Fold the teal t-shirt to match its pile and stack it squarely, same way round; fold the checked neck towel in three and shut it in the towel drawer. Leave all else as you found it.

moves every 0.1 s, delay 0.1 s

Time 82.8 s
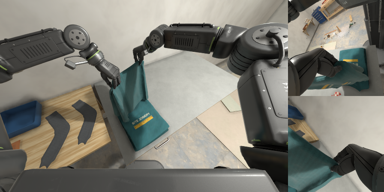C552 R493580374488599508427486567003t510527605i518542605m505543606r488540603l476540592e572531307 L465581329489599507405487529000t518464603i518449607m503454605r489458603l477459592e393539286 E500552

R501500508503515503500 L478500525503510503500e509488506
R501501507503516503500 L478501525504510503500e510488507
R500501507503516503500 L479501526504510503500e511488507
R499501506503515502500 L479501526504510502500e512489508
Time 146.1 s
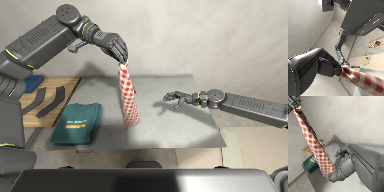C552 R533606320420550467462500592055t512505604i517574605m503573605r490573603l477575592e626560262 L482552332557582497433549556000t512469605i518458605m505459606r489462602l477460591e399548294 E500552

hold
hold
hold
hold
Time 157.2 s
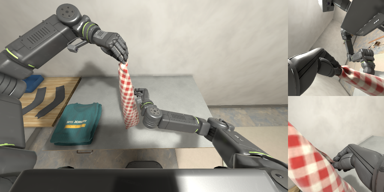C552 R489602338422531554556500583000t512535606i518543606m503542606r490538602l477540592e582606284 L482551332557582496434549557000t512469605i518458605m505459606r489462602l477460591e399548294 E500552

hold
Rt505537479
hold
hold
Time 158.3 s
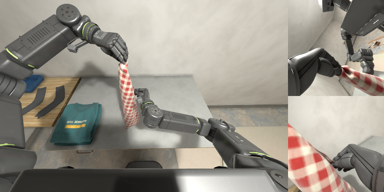C552 R490602337421532553556500583000t513537605i518543606m502539605r490538602l477540592e583606283 L482552331557582496434549556000t512469605i518458605m505459606r489462602l477460591e399548294 E500552

R517495495498496497500e506517473 L499499498500498500500
Re500515480
hold
R501499499
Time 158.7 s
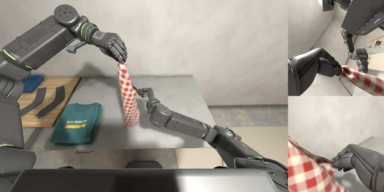C552 R495601336420537548552500585000t513537605i518544606m502539605r490538602l477540592e586610276 L481552332557582498432549555000t512469605i518458605m505459606r489462602l477460591e398548293 E500552

hold
hold
hold
hold
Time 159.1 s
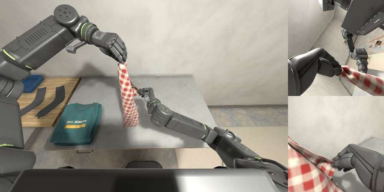C552 R495600336420537548552500585000t513537605i518544606m502539605r490538602l477540592e586611274 L481552332558582498432549555000t512469605i518458605m505459606r489462602l477460591e398548293 E500552

L502499498
L502499498
hold
hold
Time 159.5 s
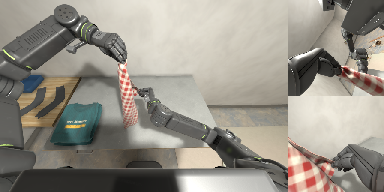C552 R495600336420537548552500585000t513537605i518544606m502539605r490538602l477540592e586611275 L482552332557582498432549555000t512469605i518458605m505459606r489462602l477460591e398548293 E500552

hold
hold
hold
hold
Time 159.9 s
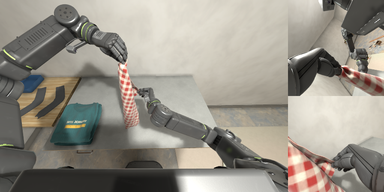C552 R495600336420537548552500585000t513537605i518544606m502539605r490538602l477540592e586611274 L482552331557582498432549555000t512469605i518458605m505459606r489462602l477460591e398548293 E500552

hold
hold
hold
hold
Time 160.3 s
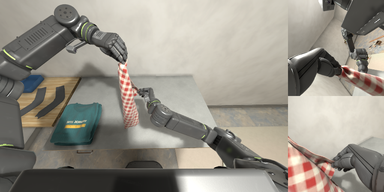C552 R495600336420537548552500585000t513537605i518544606m502539605r490538602l477540592e586611275 L482552331558582498432549555000t512469605i518458605m505459606r489462602l477460591e398548293 E500552

hold
hold
hold
hold
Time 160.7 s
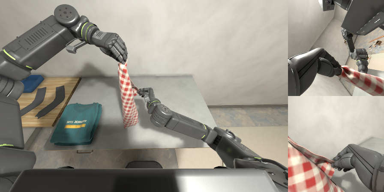C552 R495600336420537548552500585000t513537605i518544606m502539605r490538602l477540592e586611275 L482552331558582498432549555000t512469605i518458605m505459606r489462602l477460591e398548293 E500552

R506497496504498501500 L500499498500499501500
R511495494508496503500 L500499498500498501500
R515493494512494503500 L499499497
R517493496513493504500 L500499497501497500500
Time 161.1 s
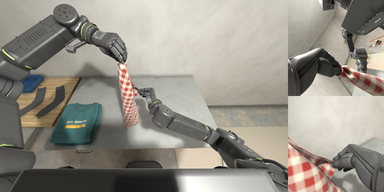C552 R497600335419533548550497587000t513537605i518544606m502539605r490538602l477540592e588610273 L482552331557582498431549554000t512469605i518458605m505459606r489462602l477460591e398548292 E500552

R517493498512492503500 L499499498501497500500
R517494499511491503500 L499500498500497500500
R517493500511490502500 L498500499500497500500
R516493500510489501500 L499500499500497500500
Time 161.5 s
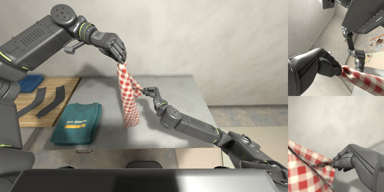C552 R502597335414525545543487590000t512537605i518543606m502539605r490538602l477540592e596608269 L481552331557582500430549552000t512469605i518458605m505459606r489462602l477460591e397548291 E500552

R516491500510489500500 L499499498500497500500
R516490500509488500500 L499499498500497500500
R516490500508488499500 L499499498500497500500e497496497
R516489500507488499500 L499499498500496500500
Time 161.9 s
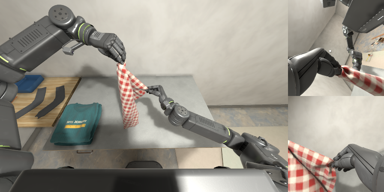C552 R506595335409520536532478592000t512537605i518543606m502539605r490538602l477540592e605602265 L481552331557582502428549549000t512469605i518458605m505459606r489462602l477460591e395548290 E500552

R515489500506488498500 L499499498
R514488500505488497500e521472503 L498499498500497500500
R514487500504488496500e522467507 L498499498500497500500
R514487501504488495500e521465508 L498500499500497500500
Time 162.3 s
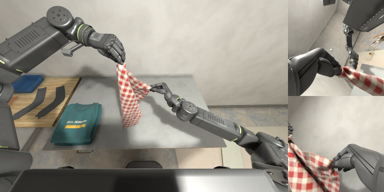C552 R511592335405520525519471594000t512538605i518543606m502539605r490538602l477540592e611596264 L480552331557582504426549547000t512469605i518458605m505459606r489462602l477460591e394548289 E500552

R514487501503488495500e518464508 L498500499500497500500
R513486501502488494500e516464507 L499499498500497500500
R512485500501488494500e514462508 L499499498501497500500
R511484500501489493500 L499499498501496500500
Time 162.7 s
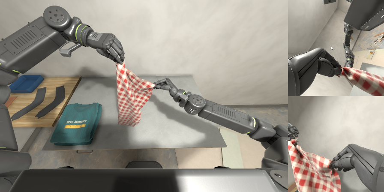C552 R515587335404525513505468595000t512538605i518543606m502539605r490538602l477540592e617584266 L480552331557582506425549544000t512469605i518458605m505459606r489462602l477460591e393548287 E500552

R511484500500490492500 L498499498
R511484500500490491500 L498499498500497500500
R510483500499491490500 L498499498500497500500
R509483500499492490500 L498499498500497500500
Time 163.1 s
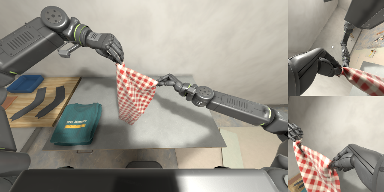C552 R518583335406533503491468594000t512538605i518544606m502539605r490538602l477540592e621572269 L479552331556582509423548542000t512469605i518458605m505459606r489462602l477460591e392547286 E500552

R509482500499493489500 L498500498500497500500
R509482500499494489500 L498499498500497500500
R509481500499495488500 L498499498500496500500
R508481500498496487500e497446504
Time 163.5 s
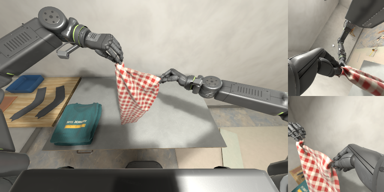C552 R521578335410543495480471594000t512538605i518544606m502539605r490538602l477540592e623557271 L479552331556582510422549539000t512469605i518458605m505459606r489462602l477460591e390547285 E500552

R507480500498497486500e495445502 L498500498500497500500
R506480500499499485500 L498500498500497500500
R506480499499500485500 L498500498500497500500e499504499
R505480499499501485500 L498499498500497500500e499506499
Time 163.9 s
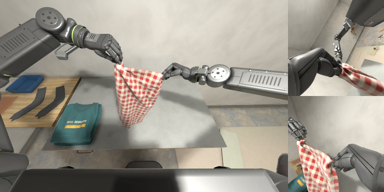C552 R523573335417556491474476593000t513538605i518544606m502539605r490538602l477540592e622541271 L478552331556582512420548536000t513469605i518458605m505459606r489462602l477460591e389547284 E500552

R505480499500502485500e483443494 L498499498500497500500
R504479499500503484500e481445492 L498499498500496500500
R504479498501504484500e483455491
R503479498502506484500e484462490 L499499498500496500500
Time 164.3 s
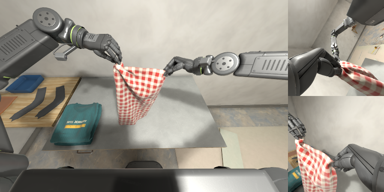C552 R525567335427568492472481594000t513538605i518544606m502539605r490538602l477540592e617523269 L477552331555582514419549533000t513469605i518458605m505459606r489462602l477460591e389549283 E500552

R502479498502507484500e485468490 L499500498
R501479498503508484500e484470490 L499500498500497500500
R500479498504509484500e484472491 L499500499501497500500
R500480498505510485500e486476492 L498499499501497500500
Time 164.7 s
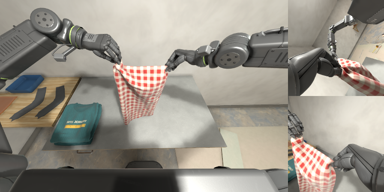C552 R526561335440580498475484596000t513538605i518544606m502539605r490538602l477540592e613511266 L477552331555582516418549530000t513469605i518458605m505459606r489462602l477460591e388549282 E500552

R499479498506511485500e488481494 L498499499500496500500
R499479497508511486500e490486497 L498499498
R498479497509512486500e491489499 L499499498500497500500
R498480497509512488500e491490501 L499499498500497500500
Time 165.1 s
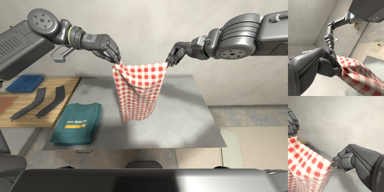C552 R526556335454588510483480597000t513538605i518544606m502539605r490538602l477540592e609505263 L477552331554582518417549527000t513469605i518458605m505459606r489462602l477460591e387549280 E500552

R498486498507509491500e492493503 Lt505464480
hold
hold
hold
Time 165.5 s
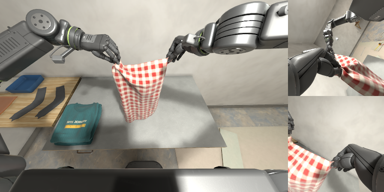C552 R526552335464591520490475596000t513538605i518544606m502539605r490538602l477540592e607502264 L476552331554582519416549526000t513469605i518458605m505459606r489462602l477460591e386548280 E500552

hold
R501499498
hold
hold
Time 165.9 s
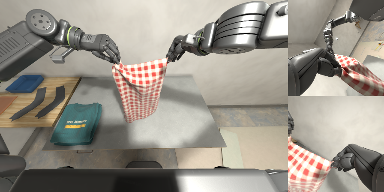C552 R526552335464591520490475596000t513538605i518544606m502539605r490538602l477540592e607502263 L476552331554582519416549525000t513469605i518458605m505459606r489462602l477460591e386548279 E500552

hold
hold
hold
hold
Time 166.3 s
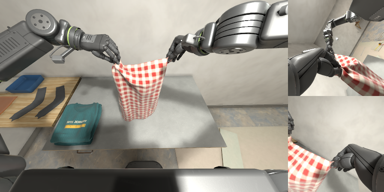C552 R526551335464591520490475596000t513538605i518544606m502539605r490538602l477540592e607502263 L476552331554582519416549525000t513469605i518458605m505459606r489462602l477460591e386548279 E500552

hold
hold
hold
hold
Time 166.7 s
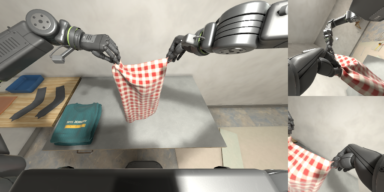C552 R526551335464591520490475596000t513538605i518544606m502539605r490538602l477540592e607502263 L476552331554582519416549525000t513469605i518458605m505459606r489462602l477460591e386548279 E500552

hold
hold
hold
hold
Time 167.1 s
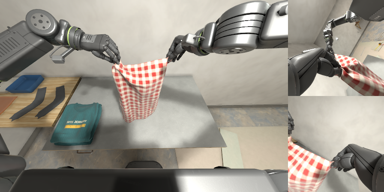C552 R526551335464591520490475596000t513538605i518544606m502539605r490538602l477540592e607502263 L476552331554582519416549525000t513469605i518458605m505459606r489462602l477460591e386548279 E500552

hold
hold
hold
hold
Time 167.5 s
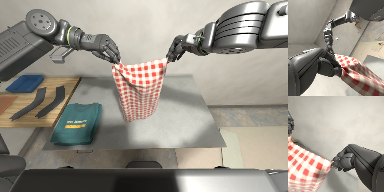C552 R526551335464591520490475596000t513538605i518544606m502539605r490538602l477540592e607502263 L476552331554582519416549525000t513469605i518458605m505459606r489462602l477460591e386548279 E500552

hold
hold
hold
hold
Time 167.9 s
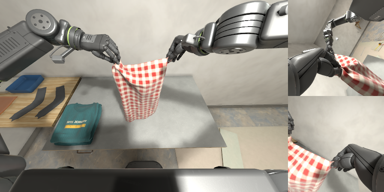C552 R526551335464591520490475596000t513538605i518544606m502539605r490538602l477540592e607502263 L476552331554582519416549525000t513469605i518458605m505459606r489462602l477460591e386548279 E500552

hold
hold
hold
hold
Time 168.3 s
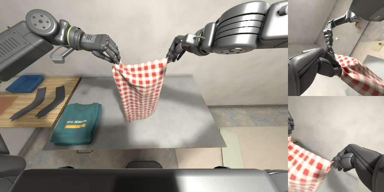C552 R526551335464591520490475596000t513538605i518544606m502539605r490538602l477540592e607502263 L476552331554582519416549525000t513469605i518458605m505459606r489462602l477460591e386548279 E500552

hold
hold
hold
hold
hold
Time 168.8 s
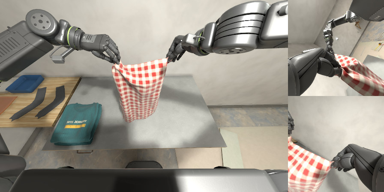C552 R526551335464591520490475596000t513538605i518544606m502539605r490538602l477540592e607502263 L476552331554582519416549525000t513469605i518458605m505459606r489462602l477460591e386548279 E500552

hold
hold
R501500504501500499500 L500499505500499500500
R502500510e500505509 L499500512500498501500
R503500518502499497500e500510516 L498500522499496502500
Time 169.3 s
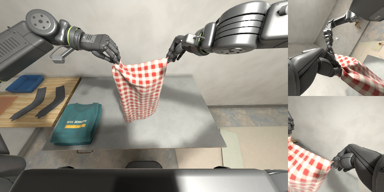C552 R526551335464591521490474596000t513538605i518544606m502539605r490538602l477540592e607502264 L476552332554582519416549525000t513469605i518458605m505459606r489462602l477460591e386548280 E500552

R503500525503498496500e500514521 L498500530499495503500
R503500530503498496500e499515523 L498500536499495503500
R504500533503498496500e497515525 L498500538499495503500
R504500534503499497500e496516525 L497500539500495503500
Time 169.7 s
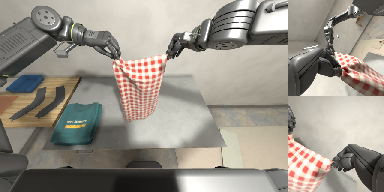C552 R527552343467592522488473595000t513538605i518544606m502539605r490538602l477540592e607505269 L475552340551584520414547521000t513469605i518458605m505459606r489462602l477460591e389548284 E500552

R503500534502499497500e495516525 L497499538500494503500
R502500534502500497500e493516525 L497500538501494502500
R502500535 L498500538501494501500
R502501536501500498500 L498500538501495501500
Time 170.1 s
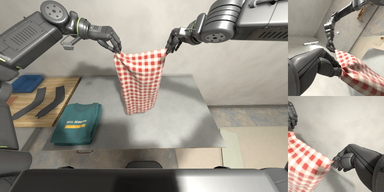C552 R528552354470593524486471595000t513538605i518544606m502539605r490538602l477540592e605510276 L474552353547585523412544516000t513469605i518458605m505459606r489462602l477460591e395546290 E500552

R502501537 L499500538502495501500
R502501538501500498500 L499500538503495501500
R501500538 L499500538504495501500e525495518
R501500538 L499500538505495501500
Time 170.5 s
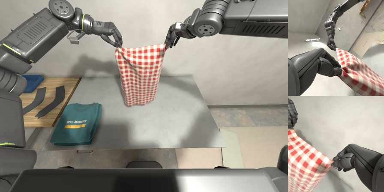C552 R528552366472593524485471595000t513538605i518544606m502539605r490538602l477540592e601512283 L474552365545585526411544512000t513469605i518458605m505459606r489462602l477460591e402546296 E500552

R500499538501501499500 L499500538505495501500
R500500539e475507524 L499500538506495501500
R500500539e474508523 L500500537506496500500
R500500535 L500500532506496500500
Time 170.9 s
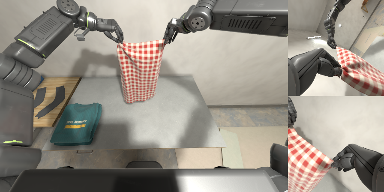C552 R528553378474593524485471595000t513538605i518544606m502539605r490538602l477540592e595514289 L473553378543584532410542510000t513469605i518458605m505459606r489462602l477460591e410544301 E500552

R500500527 L500500524505497500500
R500500516 L500500514504498501500
hold
hold
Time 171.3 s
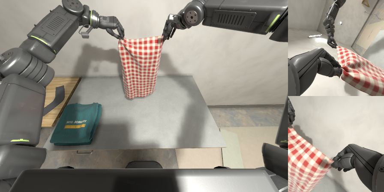C552 R528553387474593524485471595000t513538605i518544606m502539605r490538602l477540592e589516294 L473553387542583537410542509000t513469605i518458605m505459606r489462602l477460591e418543305 E500552

hold
hold
R500499499
hold
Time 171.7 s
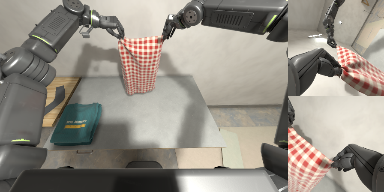C552 R528553389474593525485471594000t513538605i518544606m502539605r490538602l477540592e589517295 L473553388541582539409541509000t513469605i518458605m505459606r489462602l477460591e419543306 E500552

hold
hold
hold
hold
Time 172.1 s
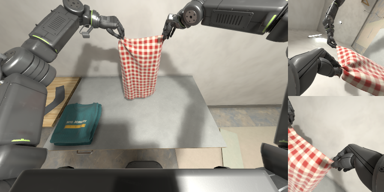C552 R528553389474593525485471595000t513538605i518544606m502539605r490538602l477540592e589517295 L473553388541582539409541509000t513469605i518458605m505459606r489462602l477460591e419543305 E500552

R500503498e497505503 L500503497e503502501
R500511498e497513503 L500510498e503510501
R500521498e498522503 L500520498e503520501
R500529498e498528503 L501529498e503528502
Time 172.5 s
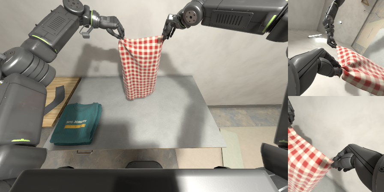C552 R528553389474593525485471595000t513538605i518544606m502539605r490538602l477540592e589517295 L473553388541582539409541509000t513469605i518458605m505459606r489462602l477460591e419543305 E500552

R501533499e498531503 L501533498e502531501
R501532499e498532503 L501532498e503531501
R500526498e497530502 L500526498e504528502
R500516498e497524502 L500516497e506520502
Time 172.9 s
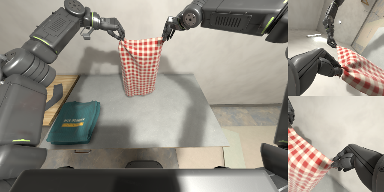C552 R528554389474593525485471595000t513538605i518544606m502539605r490538602l477540592e589517295 L473554388541582539409541509000t513469605i518458605m505459606r489462602l477460591e419544305 E500552

hold
hold
hold
hold
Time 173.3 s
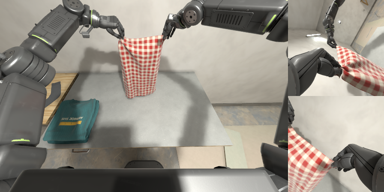C552 R528552389474593525485471594000t513538605i518544606m502539605r490538602l477540592e589517295 L473552388541582539409541509000t513469605i518458605m505459606r489462602l477460591e419543305 E500552

hold
R500500498
hold
hold
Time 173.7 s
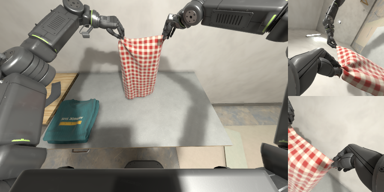C552 R528553389474593525485471595000t513538605i518544606m502539605r490538602l477540592e588517295 L473553388541582539409541509000t513469605i518458605m505459606r489462602l477460591e419543305 E500552

hold
hold
hold
hold
